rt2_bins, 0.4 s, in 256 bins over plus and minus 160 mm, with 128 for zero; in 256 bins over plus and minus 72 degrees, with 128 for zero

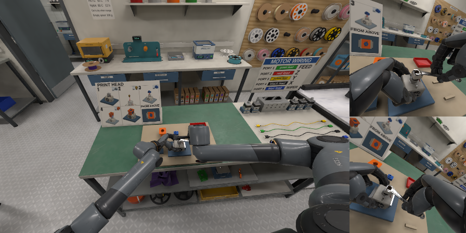R 548 -200 108, 7 0 -100, 94 -33 7, 5, tips 17 34 123, 24 57 125, 6 56 125, -13 42 56. L 573 -130 58, -11 -75 -65, -99 14 -1, 47, tips 17 -16 124, 27 -80 125, 6 -80 124, -13 -42 57. Camera 132 -19 668, 73 -17 -66, -22 -98 0

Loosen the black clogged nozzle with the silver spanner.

0 138 126 128 128 126 152 255 128 128 128 128 128 128 128 128 128 128 128 128 128 128 128 128 128 128 167 128 128 128 128 128 128 128 128 128 128 128 128
